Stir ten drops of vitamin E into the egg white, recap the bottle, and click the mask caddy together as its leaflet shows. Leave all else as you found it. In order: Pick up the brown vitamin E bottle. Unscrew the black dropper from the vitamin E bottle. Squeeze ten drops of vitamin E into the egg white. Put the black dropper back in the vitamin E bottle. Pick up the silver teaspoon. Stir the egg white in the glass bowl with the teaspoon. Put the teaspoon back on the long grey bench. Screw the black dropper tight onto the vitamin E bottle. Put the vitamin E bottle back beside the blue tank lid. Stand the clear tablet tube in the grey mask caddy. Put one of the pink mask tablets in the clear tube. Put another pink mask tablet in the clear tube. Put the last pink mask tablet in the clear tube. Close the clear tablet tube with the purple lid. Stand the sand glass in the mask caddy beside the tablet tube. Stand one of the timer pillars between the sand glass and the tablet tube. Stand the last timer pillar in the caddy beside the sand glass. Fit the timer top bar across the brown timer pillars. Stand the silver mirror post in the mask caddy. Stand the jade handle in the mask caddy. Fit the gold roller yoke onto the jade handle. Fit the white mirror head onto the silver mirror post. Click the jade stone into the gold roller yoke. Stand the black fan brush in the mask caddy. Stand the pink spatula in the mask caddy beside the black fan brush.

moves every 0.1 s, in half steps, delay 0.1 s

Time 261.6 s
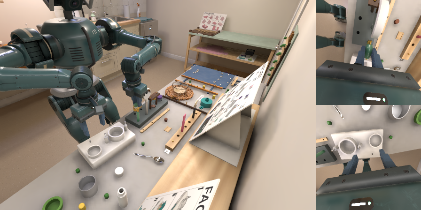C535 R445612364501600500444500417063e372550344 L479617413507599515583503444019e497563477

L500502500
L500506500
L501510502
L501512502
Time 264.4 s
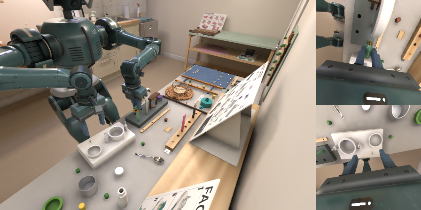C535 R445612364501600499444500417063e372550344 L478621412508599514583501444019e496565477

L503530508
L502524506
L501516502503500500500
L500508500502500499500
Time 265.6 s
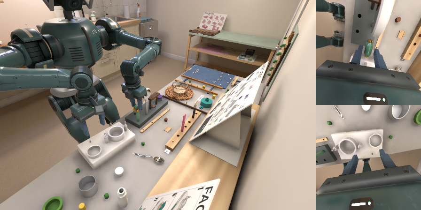C535 R445612364501600500444500417063e372550344 L478619412507599514583502444033e496564476

L503412500499502498497e501432504
L522416506498514497500e505438516
L542430513495528496500e510436533
L563450517494542495500e515452544
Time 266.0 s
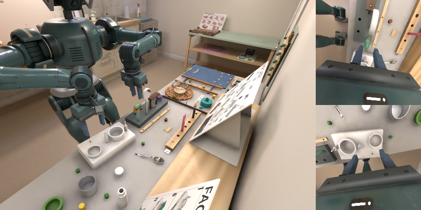C535 R445612364501600500444500417063e372550344 L480603412509599512580500440030e497552478

L577472519494550492500e519480548
L585494523494554489500
L588510524495556486500
L585524523498556484500
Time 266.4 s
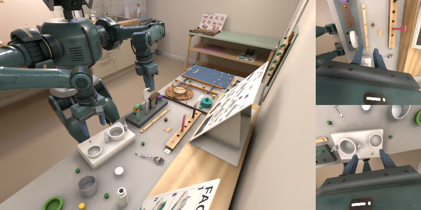C535 R445612364501600500444500417063e372550344 L496596416518598502553492416030e501546489

L584534522500554483500
L587538522500554483500e516532558
L587538525501554482500
L587538525501552479500
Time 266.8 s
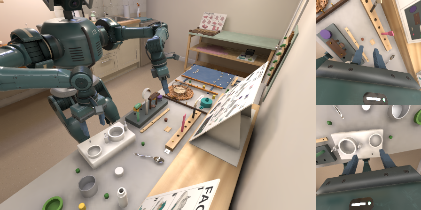C535 R445612364501600500444500417063e372550344 L516602421528596490512486402030e505551501

L584536522503552478500
L585538523505552476500
L585536523505550474500
L577536522506546475500
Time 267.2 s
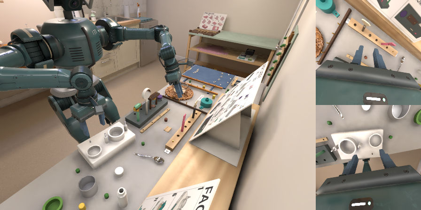C535 R445612364501600500444500417063e372550344 L535611425537590479471489405030e507556512

L566532518507540477500
L541532511504524485500
L516530505501510494500
L504520502
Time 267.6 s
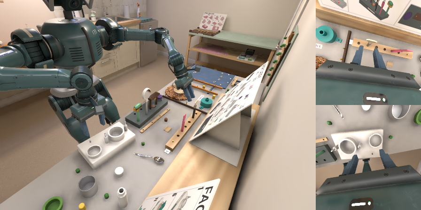C535 R445612364501600500444500417063e372550344 L549618429544585470444499417030e507560518

hold
hold
hold
hold
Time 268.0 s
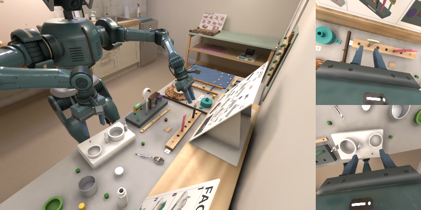C535 R445612364501600500444500417063e372550344 L549621429543585470443500418030e507561518

L500510497
L501522494
L503536490
L506544485
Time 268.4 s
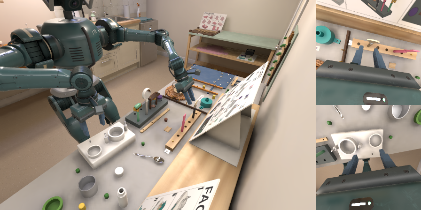C535 R445612364501600500444500417063e372550344 L549623429544585470443500418030e507562517

L512542483
L520536483
L519526485
L516518491
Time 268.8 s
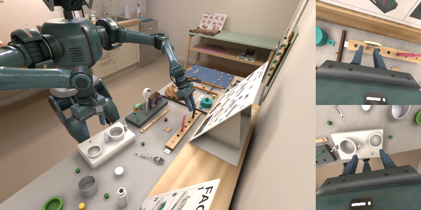C535 R445612364501600500444500417063e372550344 L552632425543585470443500418030e507567512

L509508496
hold
hold
L500500500502500499470
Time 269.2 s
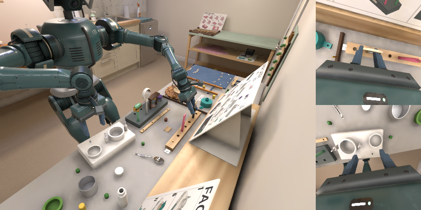C535 R445612364501600500444500417063e372550344 L554634424543585470443500418030e506568509

hold
hold
hold
hold
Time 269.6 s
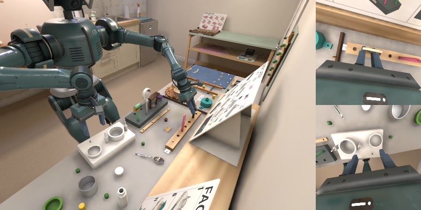C535 R445612364501600500444500417063e372550344 L554635423544585470443501418012e506568509

hold
hold
hold
L500482500
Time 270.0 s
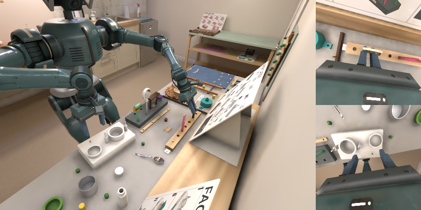C535 R445612364501600500444500417063e372550344 L554634423544585470443500418011e506568509

L500462500
L497436500
L488422501
L459422506
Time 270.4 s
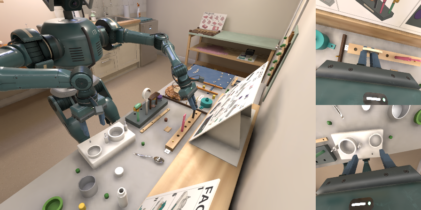C535 R445612364501600500444500417063e372550344 L554627423544585470443501418011e507564510

L430430510
L415436514
L411442515500498500500
L408444515
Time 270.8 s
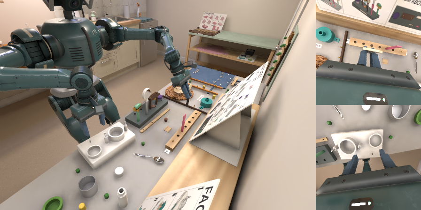C535 R445612364501600500444500417063e372550344 L541610426544585470443501418011e507556517

L408444515e496462518
L407444513
L408444515
L408442515
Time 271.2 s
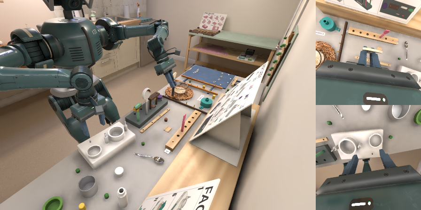C535 R445612364501600500444500417063e372550344 L520597430545584471444501417011e506549521

L408442515500500503500
L407444513
L407446513
L402450514500500500500
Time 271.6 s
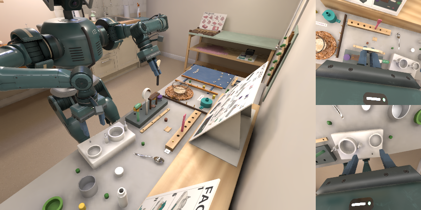C535 R445612364501600500444500417063e372550344 L501585434544585470444501417011e505541520

L407470513e487458470
L436524508
L470580503
L490606500
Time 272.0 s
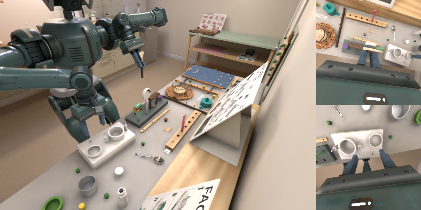C535 R445612364501600500444500417063e372550344 L482580437545584471444501417011e503535514

L497610500
L499610498
L500606500
L500596500
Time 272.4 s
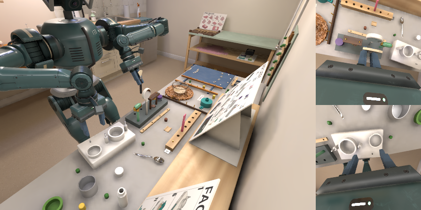C535 R445612364501600500444500417063e372550344 L481604437544585471444501417011e506547510

L500582500
L500560500
L500540500
L500520500
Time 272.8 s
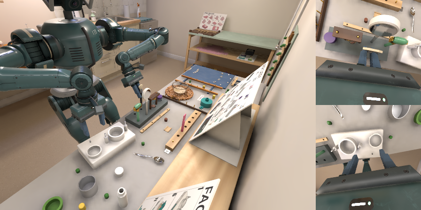C535 R445612364501600500444500417063e372550344 L481622437544585470444500417011e507558507

hold
hold
hold
hold
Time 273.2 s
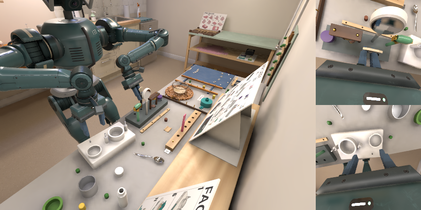C535 R445612364501600500444500417063e372550344 L481625437544585470444500417011e507559507

L500502503
L498506504
L498510504
L498510504
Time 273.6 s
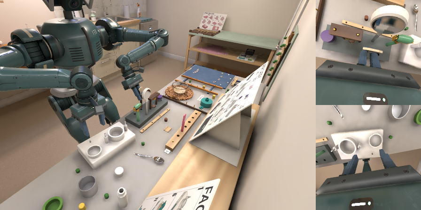C535 R445612364501600500444500417063e372550344 L481625437544585470444500417011e507560507

L498510504
L498512501
L498512501
L498510501
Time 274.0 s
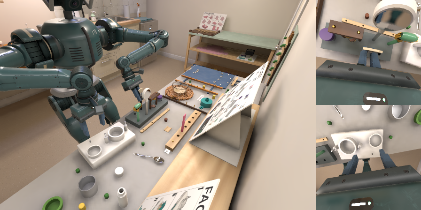C535 R445612364501600500444500417063e372550344 L481628438544585470444500417011e507561507

L500510500
L500512500
L500512500
L500512500
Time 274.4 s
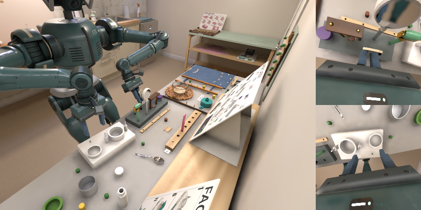C535 R445612364501600500444500417063e372550344 L480630438544585470444500417011e506563507

L500510500
L500510500
L500512500
L501512502
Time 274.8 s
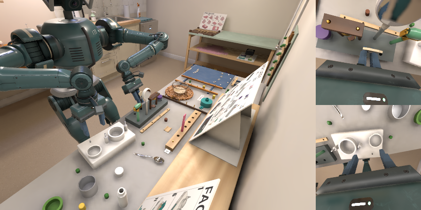C535 R445612364501600500444500417063e372550344 L480633438544585470444500417011e506565506

L501510502
hold
L500508500
hold
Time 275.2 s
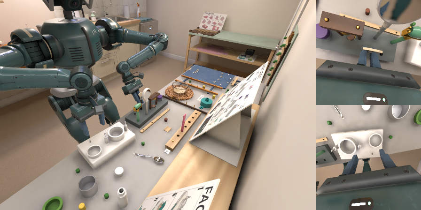C535 R445612364501600500444500417063e372550344 L480634438544585470444500417011e506565507

hold
L500500500
hold
hold
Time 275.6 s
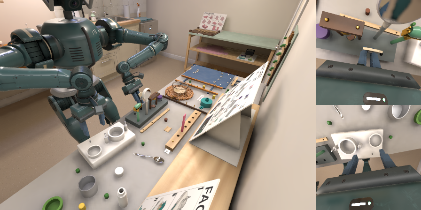C535 R445612364501600500444500417063e372550344 L480634438544585470444500417011e506565506

hold
hold
hold
L501500502500500500520
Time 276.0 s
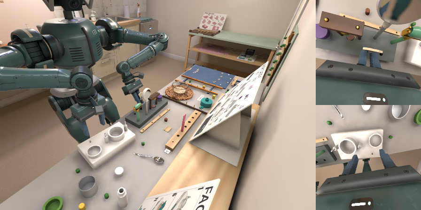C535 R445612364501600500444500417063e372550344 L480634438544585470444500417011e506565506

hold
L500500500
hold
hold
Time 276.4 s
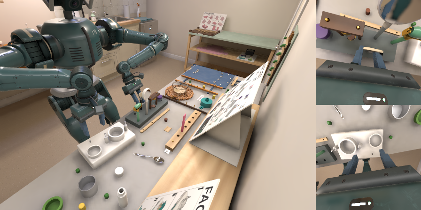C535 R445612364501600500444500417063e372550344 L480634438544585470444500417031e506565507

hold
L495496504
L484488509
L475478517
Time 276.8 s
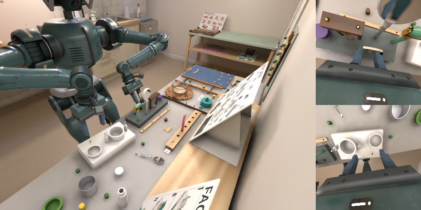C535 R445612364501600500444500417063e372550344 L480634439544585470444500417031e506565507

L466470521
L470454517
L484432509
L503418498
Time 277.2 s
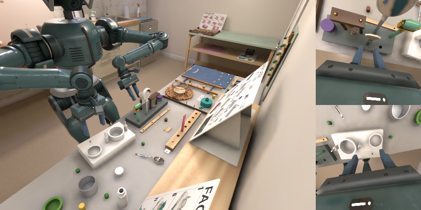C535 R445612364501600500444500417063e372550344 L474626443544585470444500417031e506562506

L525412483
L541414471
L547418467
L553420465
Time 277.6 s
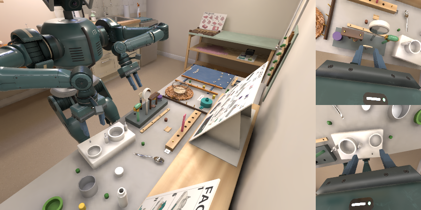C535 R445612364501600500444500417063e372550344 L478608439544585470444501417031e506551509

L555420463
L557424462
L561434458
L567462456500500500500
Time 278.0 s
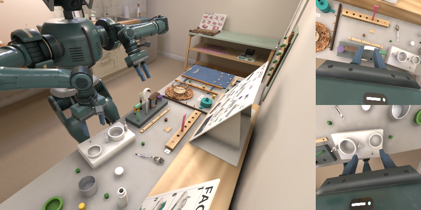C535 R445612364501600500444500417063e372550344 L492588430544585471444501417031e505541511

L572504453
L572542453
L569564455
L563572457
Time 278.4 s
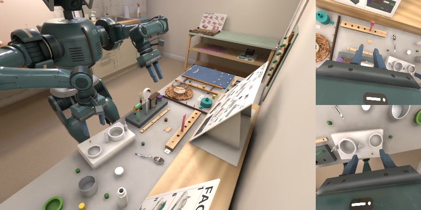C535 R445612364501600500444500417063e372550344 L506589420544585471444501417031e505544508

L561574458
L561576458
L561576458
L557574462
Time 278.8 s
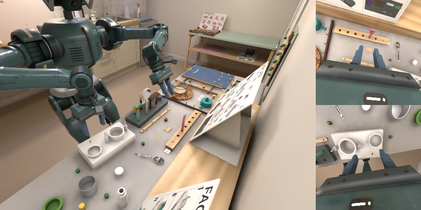C535 R445612364501600500444500417063e372550344 L520605410544585471444500417031e505553502

L549570468
L535560476
L516546488
L505530496
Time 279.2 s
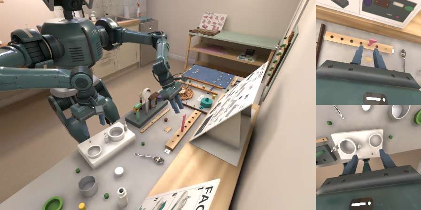C535 R445612364501600500444500417063e372550344 L530619403544585470444500417031e504561494

hold
hold
hold
hold
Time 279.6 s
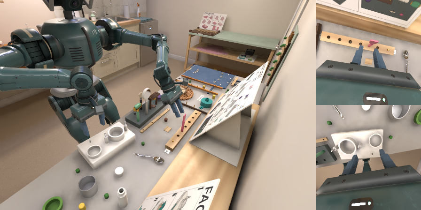C535 R445612364501600500444500417063e372550344 L531623403544585470444500417031e504563494

hold
L499512498
L500524493
L502536489501502502500
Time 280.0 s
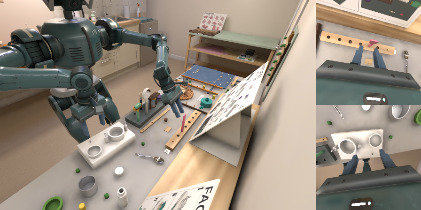C535 R445612364501600500444500417063e372550344 L531624403544585470444500417031e504564493

L504544485
L512544483500502500500
L520536483
L519526485
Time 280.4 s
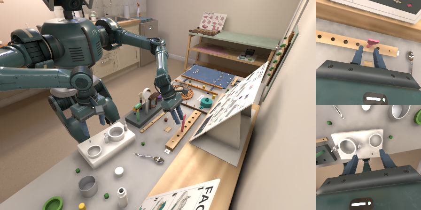C535 R445612364501600500444500417063e372550344 L532633399543585470443500418031e502568489

L513518490
L508508497
hold
hold
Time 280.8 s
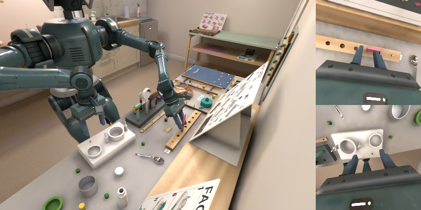C535 R445612364501600500444500417063e372550344 L535637397543585470442500418031e500571486

L500500500500500500470
L502500499
hold
hold
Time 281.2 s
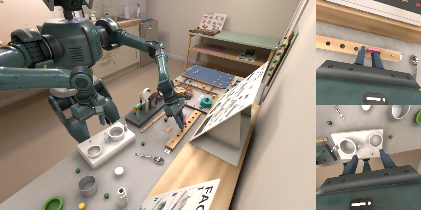C535 R445612364501600500444500417063e372550344 L536637397543585470442500418015e500571486

hold
hold
hold
hold
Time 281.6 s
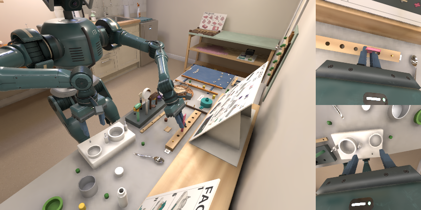C535 R445612364501600500444500417063e372550344 L535637397543585469442500418010e500571486

L500482500
L498462501
L497436502
L491420504
